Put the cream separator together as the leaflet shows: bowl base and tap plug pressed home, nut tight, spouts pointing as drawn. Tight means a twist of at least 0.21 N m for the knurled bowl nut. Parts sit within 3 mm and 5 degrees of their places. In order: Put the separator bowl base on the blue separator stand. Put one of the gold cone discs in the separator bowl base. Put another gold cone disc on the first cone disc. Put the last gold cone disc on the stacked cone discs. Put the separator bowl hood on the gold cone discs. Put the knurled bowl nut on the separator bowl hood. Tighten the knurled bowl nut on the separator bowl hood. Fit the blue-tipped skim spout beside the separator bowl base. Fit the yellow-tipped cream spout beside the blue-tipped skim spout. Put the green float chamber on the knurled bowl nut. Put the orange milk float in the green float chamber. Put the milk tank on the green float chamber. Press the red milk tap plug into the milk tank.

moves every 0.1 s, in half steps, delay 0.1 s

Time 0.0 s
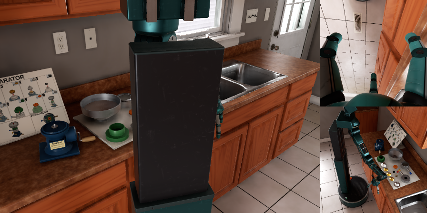C528 R565683541500600500476500597148t500416653i573542653m427542653e528614502

hold
R507502491500494500500t500506500i495497500m505497500
R519504475500482498500t500512500i490494500m510494500
R526498448500468500500i490494500m510494500
R524486418498456502500t500509500i491495500m509495500
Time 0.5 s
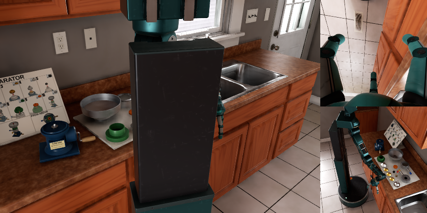C528 R569683534500600500461500592128t500427653i563536653m437536653e527618497

R514470400498450502500t500506500i491495500m509495500
R499454397502452500500t500505500i491495500m509495500
R492446398502456500500t500505500i491495500m509495500
R489448395498462500500t500507500i491495500m509495500
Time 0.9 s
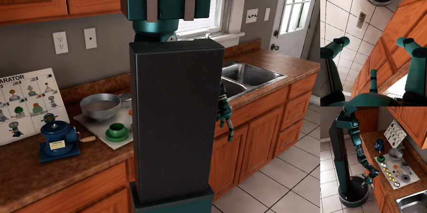C528 R569674513499600501433499574108t500434653i553530653m447530653e519632478

R493450390496466499500t500508500i490495500m510495500
R494448388496470499500t500508500i490494500m510494500
R493446392498472498500t500508500i490494500m510494500
R488448399498476500500t500508500i490494500m510494500
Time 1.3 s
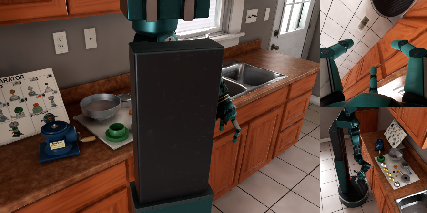C528 R568664494500600499420501561087t500443653i543525653m457525653e512637464

R482456416500480500500t500508500i490494500m510494500
R483468440500486500500t500508500i489494500m511494500
R488480465500492500500t500511500i489494500m511494500
R496490486t500512500i489494500m511494500
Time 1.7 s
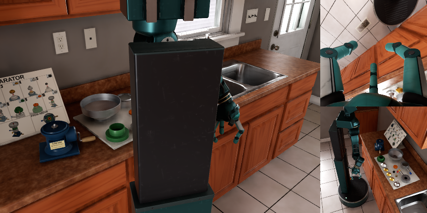C528 R565657480501600500414500552062t500453653i531518653m469518653e507639457

R500498498t500512500i495497500m505497500
Rt500513500i495497500m505497500
Rt500513500i496498500m504498500
Rt500504499i493496498m507496498
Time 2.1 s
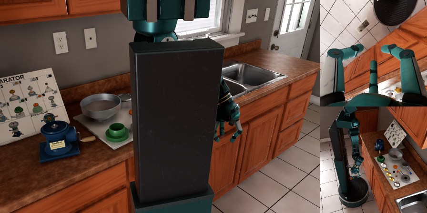C528 R565657480500600500414500551041t500469653i524514653m476514653e507639457

Rt500501499i498499499m502499499 B500500497
Rt500503500 B500500489
B500500479
B500500468
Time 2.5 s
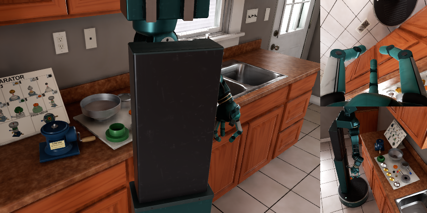C528 R566657478500600500416501554034t500473653i522512652m479512652e508639457

B500500458
B500500449
R500500498 B500500441
B500500434
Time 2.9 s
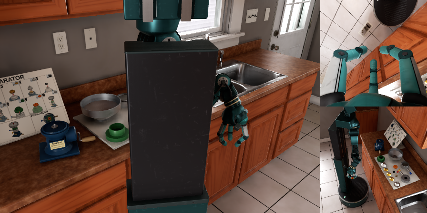C528 R572657469500600500424500565034t500474653i522513652m478513652e512639456

B500500427
B500500422
R502500498 B500500419
B500500416
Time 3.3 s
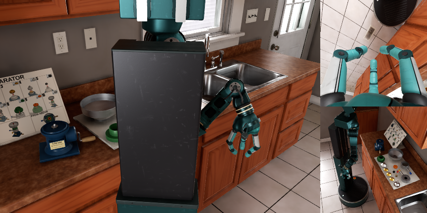C528 R580657450500600500442500581034t500474653i522513652m478513652e517639453

B500500414
B500500414
B500500415
B500500417
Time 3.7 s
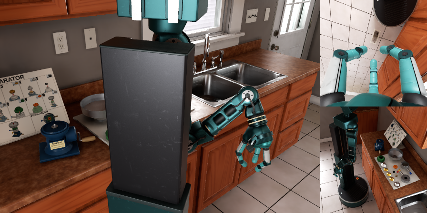C528 R582657430500600500463500593034t500474653i522513652m478513652e522639448

B500500421
B500500426
B500500433
B500500440
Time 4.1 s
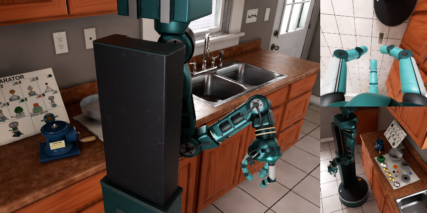C528 R581657414500600500483500599034t500474653i522513652m478513652e526639444

R500500502 B500500449
B500500458
B500500467
B500500477
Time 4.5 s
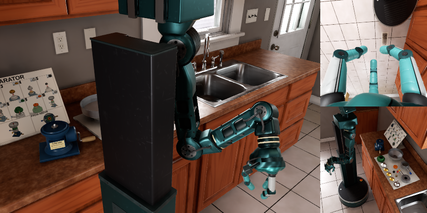C528 R579657406500600500494500600034t500474653i522513652m478513652e528639440

B500500487
R500498502
B501500501
R500500502 B502500503
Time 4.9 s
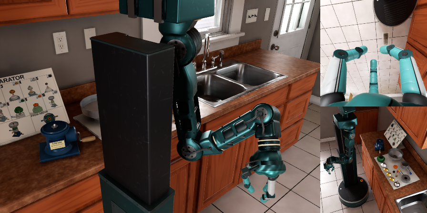C528 R578657404500600500496500600034t500474653i522513652m478513652e528639440

B504500505
B505500506
B506500507
B507500507
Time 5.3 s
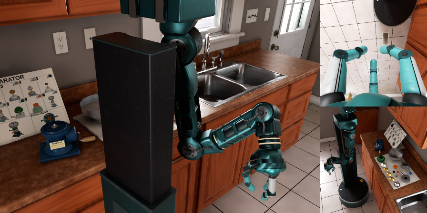C528 R580657407500600500494500600034t500474653i522513652m478513652e529639442

B508500508
B509500509
B510500510
B510500510
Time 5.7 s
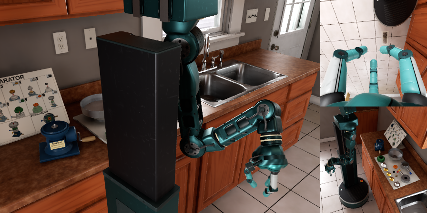C528 R583657411500600500492500600034t500474653i522513652m478513652e531639445

B511500511
B511500511
B511500511
B511500511
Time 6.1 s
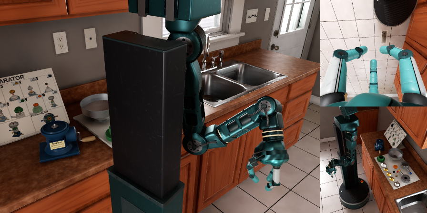C528 R586657417500600500489500599034t500474653i522513652m478513652e533639449

B511500511
B511500511
B511500511
B510500510
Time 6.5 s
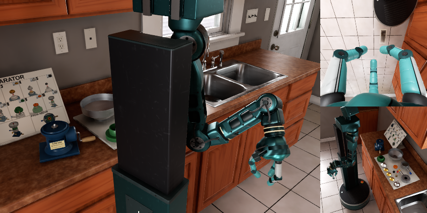C528 R590657424500600500486500599034t500474653i522513652m478513652e536639454

B509500510
B509500509
B508500508
B507500506
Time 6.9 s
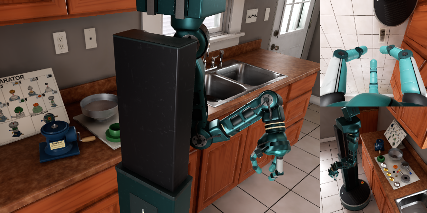C528 R592657429500600500483500599034t500474653i522513652m478513652e538639457

B505500505
B505500504
B503500504
hold
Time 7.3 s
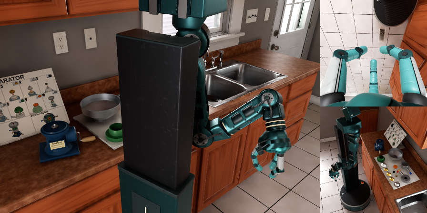C528 R594657431500600500482500598034t500474653i522513652m478513652e539639459

B501500501
hold
hold
B501500501
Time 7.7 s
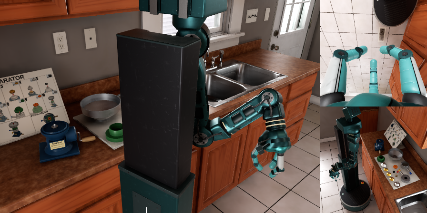C528 R594657431500600500482500598034t500474653i522513652m478513652e539639459

hold
B502500502
hold
B503500503
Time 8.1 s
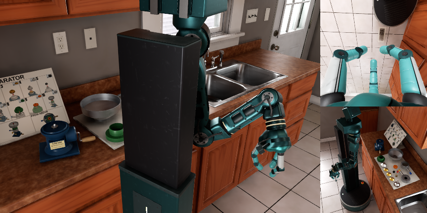C528 R594657432500600500481500598034t500474653i522513652m478513652e539639460

B503500503
B503500504
B503500504
B504500504
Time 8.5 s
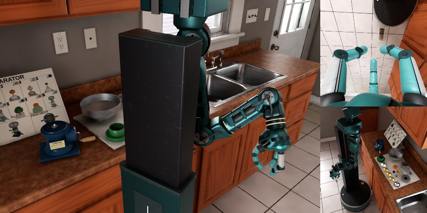C528 R595657434500600500480500598034t500474653i522513652m478513652e540639461

B505500504
B504500504
B504500505
B505500505
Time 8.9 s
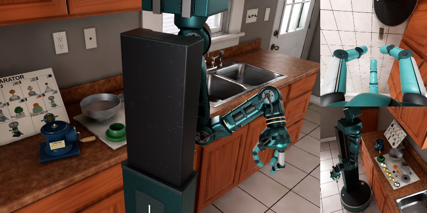C528 R596657436500600500479500598034t500474653i522513652m478513652e540639463

B506500505
B505500505
B505500505
B506500505
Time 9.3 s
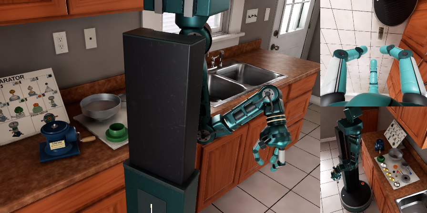C528 R598657440500600500477500597034t500474653i522513652m478513652e541639465

B507500504
B507500503
B507500502
B508500501
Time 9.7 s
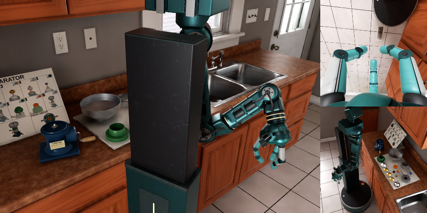C528 R599657443500600500475500597034t500474653i522513652m478513652e542639467

B509500500
B509500499
B509500497
B510500495
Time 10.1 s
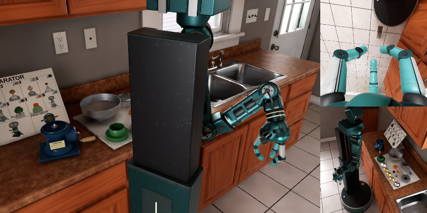C528 R600657447500600500472500596034t500474653i522513652m478513652e542639469

B511500492
B511500489
B510500486
B510501483
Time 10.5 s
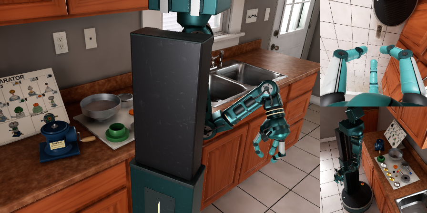C528 R601657451500600500469500595034t500474653i522513652m478513652e543639472

B510501482
B510501480
B510501477
B510501475
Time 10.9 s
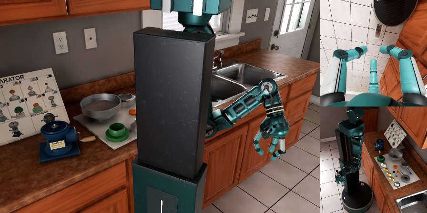C528 R603657455500600500467500594034t500474653i522513652m478513652e544639474

B509501473
B509502471
B509502471
B509502471
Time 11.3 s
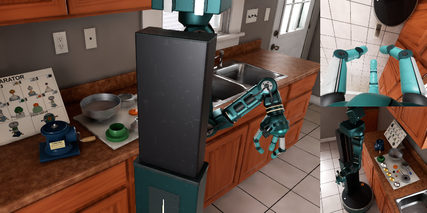C528 R603657457500600500466500594034t500474653i522513652m478513652e544639476

B508502470
B508503469
B508503469
hold
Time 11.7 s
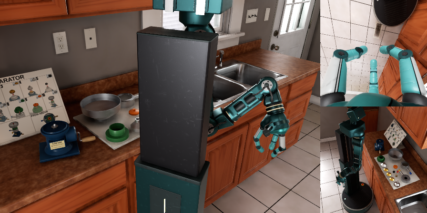C528 R604657459500600500465500594034t500474653i522513652m478513652e545639477

hold
hold
B506504467
B506504469
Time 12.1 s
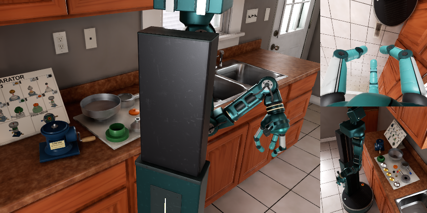C528 R605657459500600500465500594034t500474653i522513652m478513652e545639477

B507504469
B508504470
B509504471
B510504471
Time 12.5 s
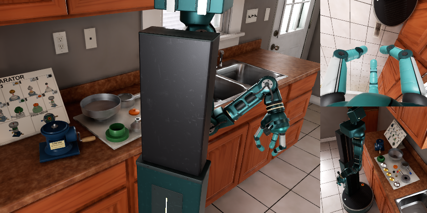C528 R605657461500600500463500593034t500474653i522513652m478513652e546639478

B512504471
B514504471
B515504471
B517505470
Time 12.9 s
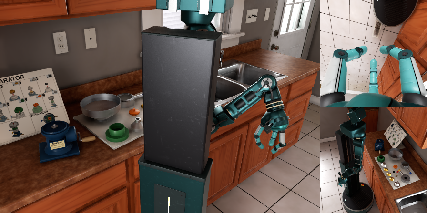C528 R607657466500600500460500592034t500475653i522513652m478513652e547639481

B518505470
B519505468
B520505466
B520506468
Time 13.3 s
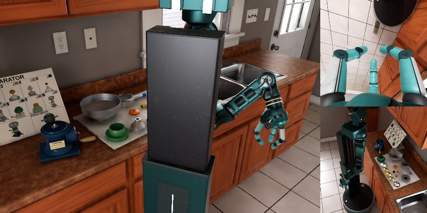C528 R608657472500600500457501590034t500475653i522513652m478513652e548639485

R500500498 B521507466
B496502494
R498500502 B488505479
B486507481
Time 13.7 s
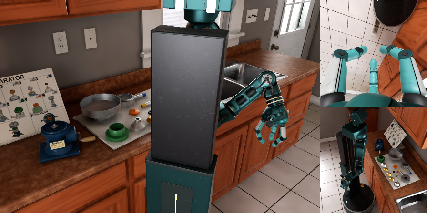C528 R609657471500600499458501591034t500475653i522513652m478513652e549639484

R495498493
hold
hold
hold
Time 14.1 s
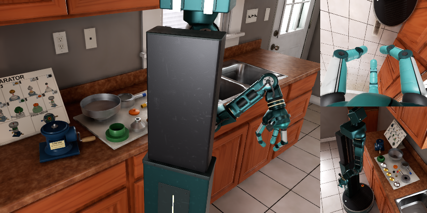C528 R609657468500600500460500592034t500475653i522513652m478513652e549639482

hold
hold
hold
hold
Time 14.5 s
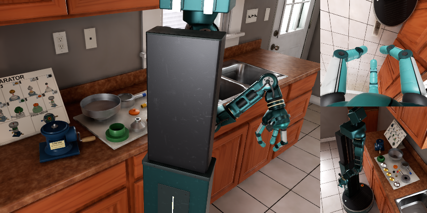C528 R608657467500600500459500591034t500475653i522513652m478513652e548639481

hold
B500500500
hold
hold
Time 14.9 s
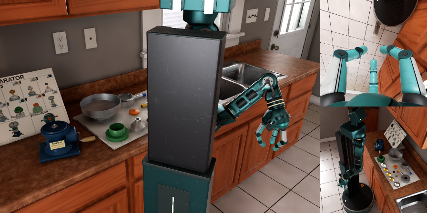C528 R608657467500600499459501591034t500475653i522513652m478513652e548639481

hold
R500500500
R500500504
B500500497
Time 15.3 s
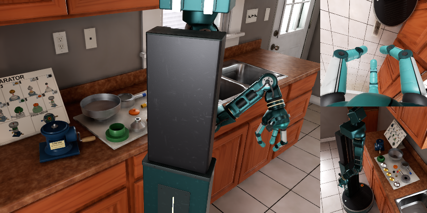C528 R608657467500600500459500591034t500475653i522513652m478513652e548639481

R500500500 B497500495
B494500494
B495500496
B500500500
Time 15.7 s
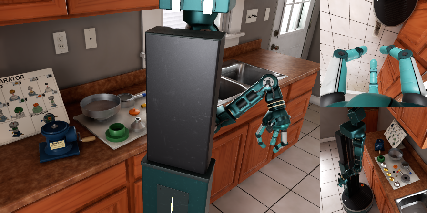C528 R608657464500600500460500592034t500475653i522513652m478513652e548639479

B495500494
B480500478
B462501463
B449501457
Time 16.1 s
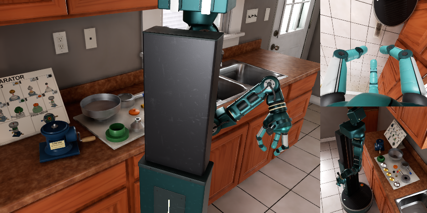C528 R605657451500600499468501595034t500475653i522513652m478513652e546639471

B442502450
B440502446
B445502450
R501500510 B455501459
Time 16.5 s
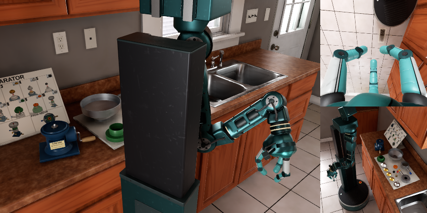C528 R590657415500600500483500599034t500475653i522513652m478513652e537639447

B470500472
B487499488
B503499493
B518499484
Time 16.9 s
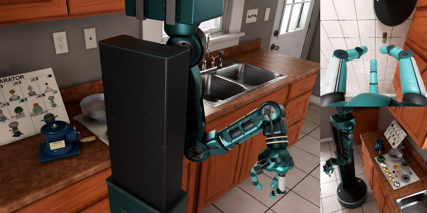C528 R586657408500600500486500599034t500475653i522513652m478513652e533639440

B532498469
B545497456
B554496448
B562496444
